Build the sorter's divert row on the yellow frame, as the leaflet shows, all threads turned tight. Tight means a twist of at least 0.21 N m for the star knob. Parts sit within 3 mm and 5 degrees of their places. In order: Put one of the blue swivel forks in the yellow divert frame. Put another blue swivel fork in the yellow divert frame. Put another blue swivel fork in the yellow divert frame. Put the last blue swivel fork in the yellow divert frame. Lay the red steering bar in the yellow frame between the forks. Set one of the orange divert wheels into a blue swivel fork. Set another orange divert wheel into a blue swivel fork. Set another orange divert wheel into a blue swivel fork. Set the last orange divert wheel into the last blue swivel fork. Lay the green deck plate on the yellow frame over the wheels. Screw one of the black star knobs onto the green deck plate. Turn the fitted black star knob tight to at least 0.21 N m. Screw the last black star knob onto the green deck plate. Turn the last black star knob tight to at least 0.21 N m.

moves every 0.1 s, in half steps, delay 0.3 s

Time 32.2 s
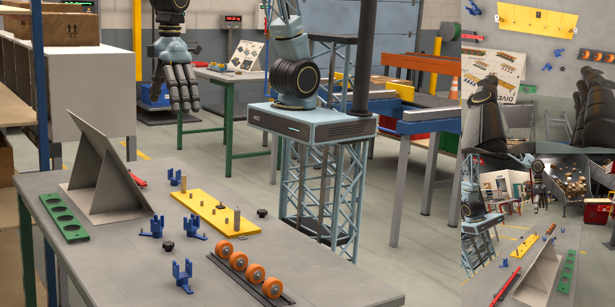C515 R455570644500600501556501417153t500408676i530590678m500590678r470590678e520447723

hold
Ri500503499r500503499
Ri500513494r500513494
Ri500520490r500520490
Ri500528482r500528482
Ri500522485r500522485
Ri500515489r500515489
Ri500508494r500508494
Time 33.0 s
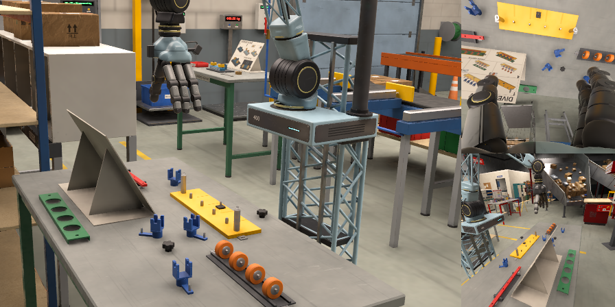C515 R455570644500600501556501417153t500408676i530609669m500590678r470609669e520447723

hold
hold
B495500496
B481500487
B466501476
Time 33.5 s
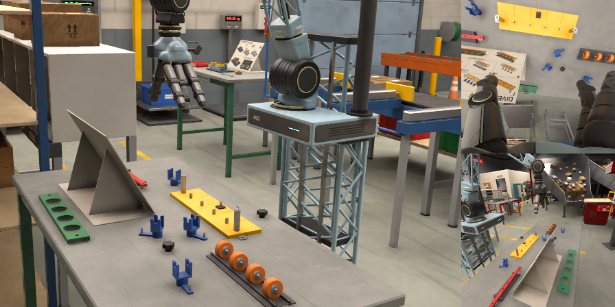C515 R455570644500600501556501417153t500407676i530624657m500590678r470624657e520447723

R504496507 B456501469
B457501470
B467501478
B484500488
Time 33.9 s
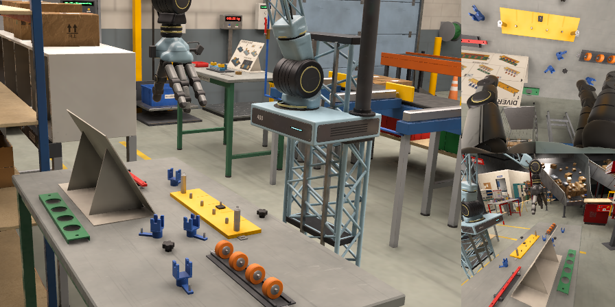C515 R458570655500600501552501415153t500407676i530625657m500590678r470625657e528447732

R497502497
hold
R501500498
hold
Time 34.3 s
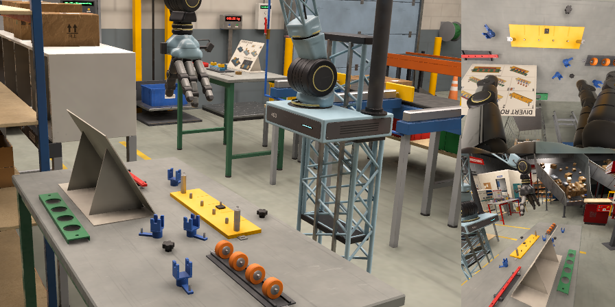C515 R462570667499600500548500412153t500407676i530625657m500590678r470625657e534447738

hold
hold
R499508494t500503500m500497500
R497516488t500507500m500493500
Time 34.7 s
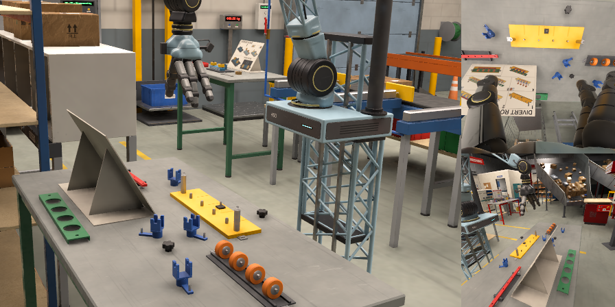C515 R462570666500600501548501412153t500407676i530625657m500590678r470625657e534447738

R495530479500504500500t500510500m500490500
R493540471500508500500t500511500m500490500
R491552463500512500500t500510499m500490499
R490560457500516500500t500508499m500490499
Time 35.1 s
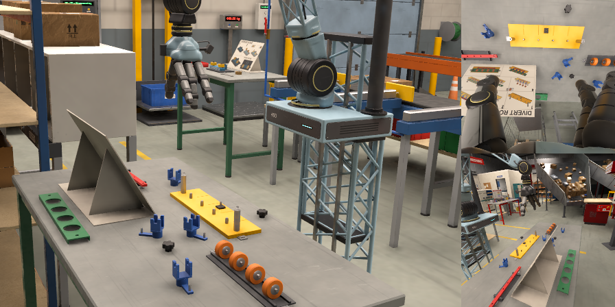C515 R462573665500600501548501412150t500412676i530625657m500585679r470625657e531449736

R487564454498518500500t500507500m500489500
R489566453498520500500t500506500m500489500
R487566454499522502500t500507500m500489500
R489566453500522502500t500507500m500489500
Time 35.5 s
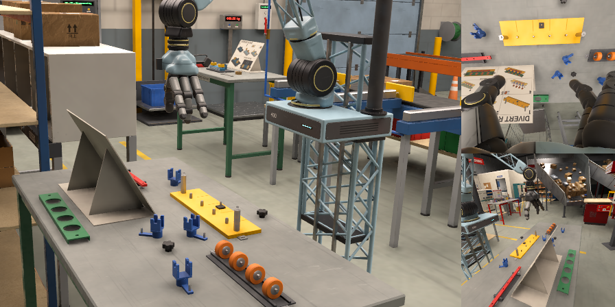C515 R460584657500600501539501408125t500424676i530625657m500572678r470625657e523454728

R489566453498524500500t500508500m500489500
R489566453498524500500t500508499m500488500
R488568451498524500500t500509500m500488500
R488566451499524502500t500509500m500488500
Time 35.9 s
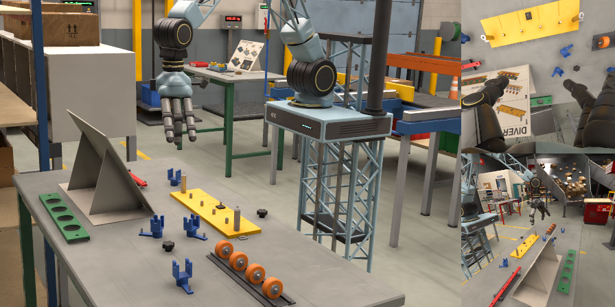C515 R457597647500600501524501403105t500431676i530625657m500559678r470625657e515462717

R489566453499524502500t500509500m500488500
R489566453499522502500t500509500m500488500
R489568453498522500500t500509500m500495500
R489568453498520500500t500509500m500495500
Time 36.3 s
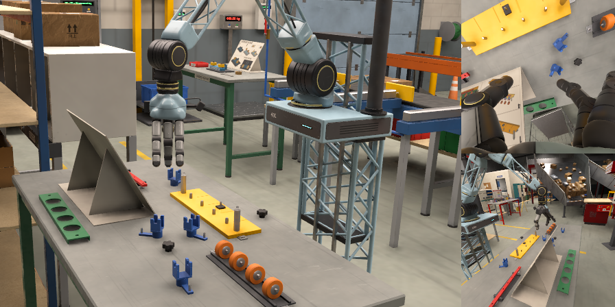C515 R454611637500600501506501400082t500440676i530625657m500545678r470625657e509471706

R488564458498518500500t500510500m500498500
R488560460499516502500t500511500
R492552465499512502500t500512500
R493544473500508500500t500506499i500498501m500489498r500498501
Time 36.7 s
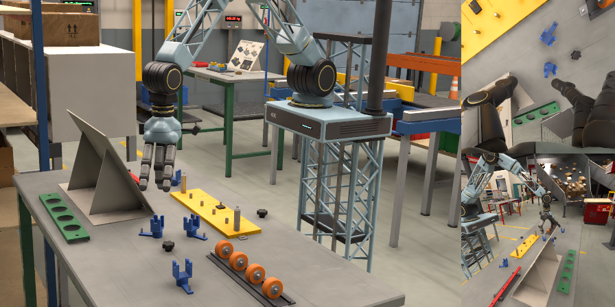C515 R452625627500600501491501400064t500450676i530625657m500537678r470625657e504482695

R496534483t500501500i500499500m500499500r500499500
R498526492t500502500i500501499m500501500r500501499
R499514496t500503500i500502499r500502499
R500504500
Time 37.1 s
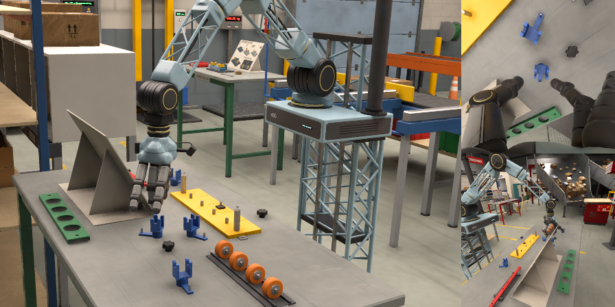C515 R450635621501600501483501401048t500460676i530623658m500531677r470623658e502490688

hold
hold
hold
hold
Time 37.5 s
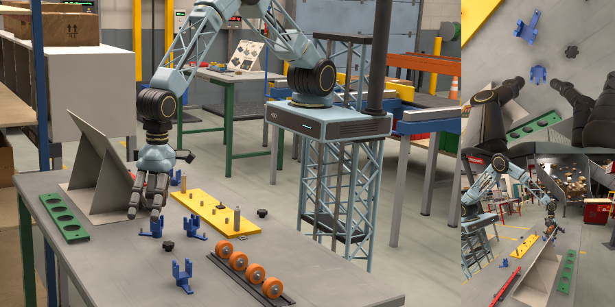C515 R450638620500600501483501401049t500462676i530625656m500534678r470625656e501491687

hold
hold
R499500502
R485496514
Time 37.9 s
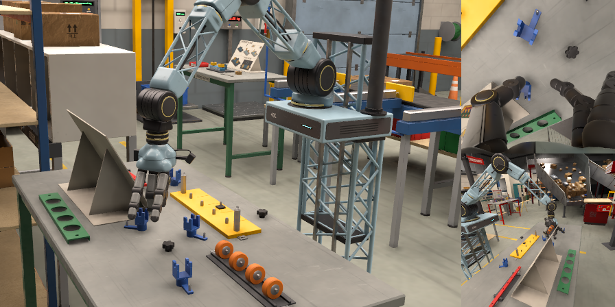C515 R450638620500600500483501401049t500463676i530625657m500534678r470625657e501491687

R470490528498502500500
R449482545
R441484553498504500500
R449500543
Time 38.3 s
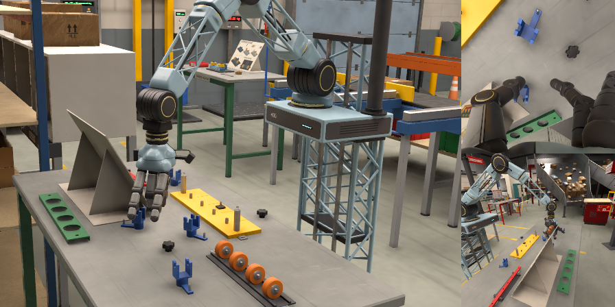C515 R448638622500600500483501401049t500463676i530625657m500535678r470625657e500491689

R470520528
R488520511
R497510503500502502500
hold
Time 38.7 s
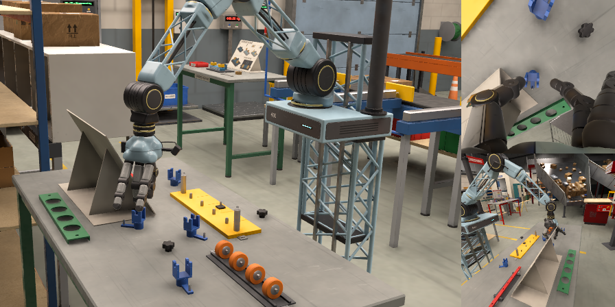C515 R438637631500600499481499402049t500463676i530625657m500535678r470625657e495491695

hold
hold
hold
hold
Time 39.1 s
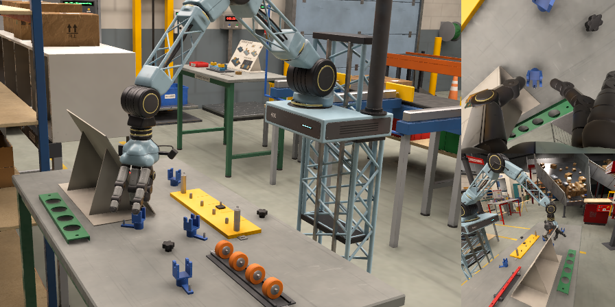C515 R437639631500600499480499402049t500463676i530625657m500535678r470625657e495491694

hold
R490498511
R480498517502498500500
R481500517
hold
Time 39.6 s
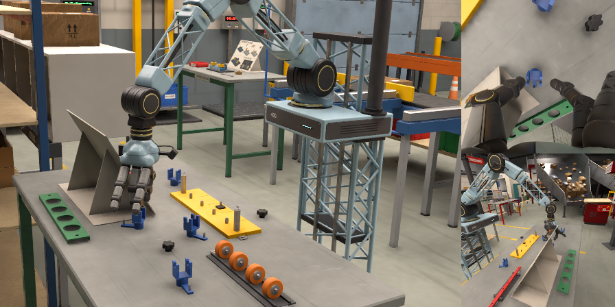C515 R437639631499600499480499402049t500463676i530625657m500535678r470625657e494491694

hold
hold
hold
R500508500
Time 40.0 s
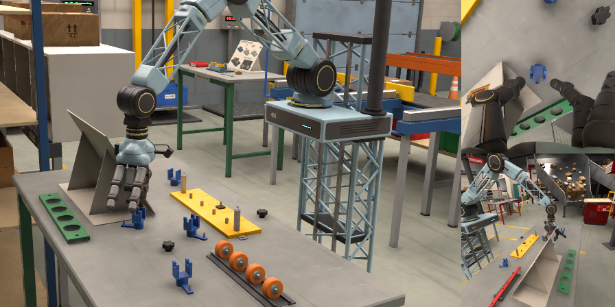C515 R434639634500600500481500402049t500463676i530625657m500535678r470625657e493491695

R502516500500502498500
R502526500
R500530500t500502500m500499500
R500526500t500505500m500495500
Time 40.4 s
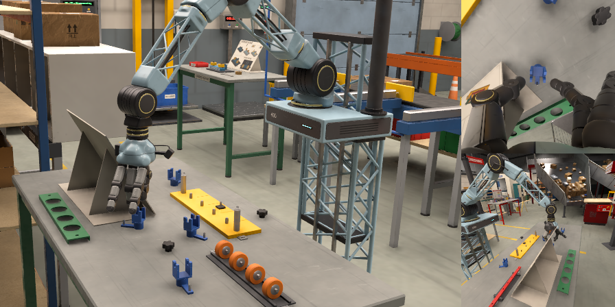C515 R435640634500600500481500402049t500463676i530625657m500535678r470625657e493492695

R500518500t500508500m500492500
R500510502t500511500m500490500
R500506502t500504499i500499501m500496499r500499501
Rt500501500i500500499m500501500r500500499
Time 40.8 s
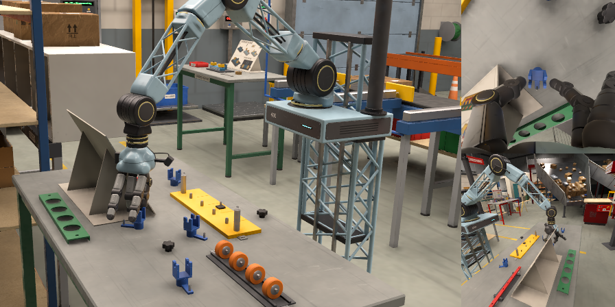C515 R435645634501600500480500402044t500465676i530625657m500532678r470625657e491495694

Rt500504499i500499501m500492498r500499501
Rt500510497i500495504m500483495r500495504
Rt500514496i500493506m500477493r500493506
R502496500i500491507m500479493r500491507
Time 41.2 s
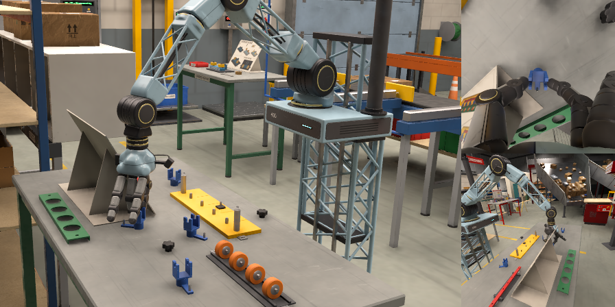C515 R435646634501600500480500402035t500470676i530622659m500528678r470622659e491496693

R510482500500508500500t500515496i500492506r500492506
R523466503500520500500i500492506m500480493r500492506
R551460506500548500500i500492505r500492505
R576462508500574500500i500493505m500479493r500493505
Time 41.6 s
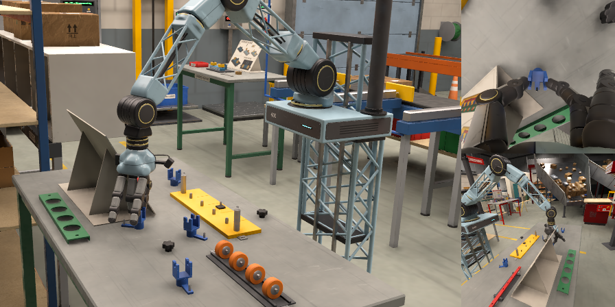C515 R435645634501600500478500402031t500471676i530614666m500525677r470614666e492495693

R589472509500588500500i500496502r500496502
R587478510502592500500i500496502r500496502
R579482510502594500500i500499500r500499500e587464469
R576484508500594500500i500496502r500496502e586470471
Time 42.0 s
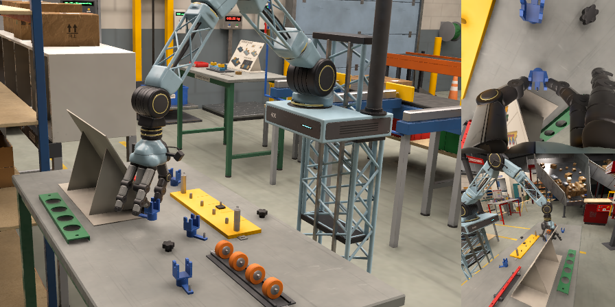C515 R449638635500600499437499422031t500472676i530607671m500526678r470607671e505484691

R576484508500592500500i500495502r500495502e583472476
R575484511500592498500e581476478
R572484507500592498500i500495502r500495502e582478480
R576486508501592498500i500495502r500495502e583480484
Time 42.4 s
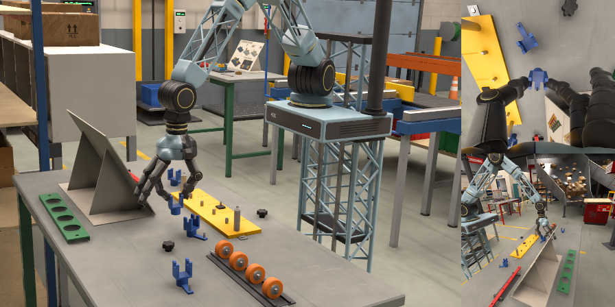C515 R465635637500600499402499479031t500472676i530602673m500526678r470602673e522477686

R580484509502592500500
R583486511502592500500
R589492509500590500500
R589502509500582498500
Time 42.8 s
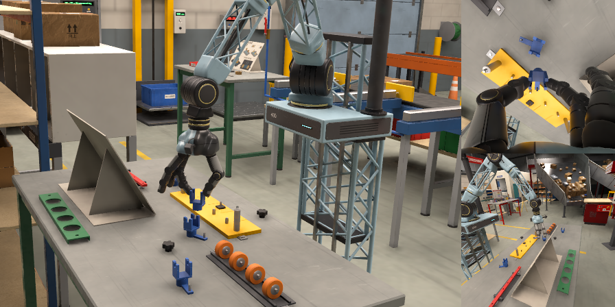C515 R480631639500600499410500544031t500472676i530596675m500526678r470596675e539473683

R563520507500556500500
R532534505502528500500
R509530502
R500514500
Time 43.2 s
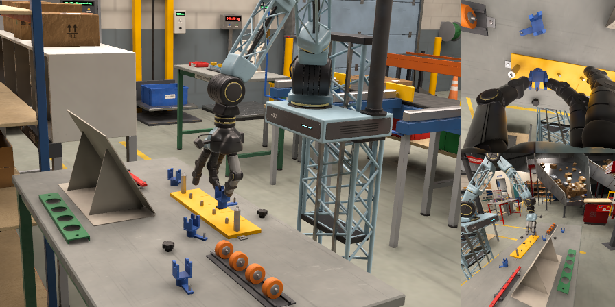C515 R497632641499600499448500585031t500472676i530595676m500526678r470595676e555470681

hold
hold
hold
R500500500
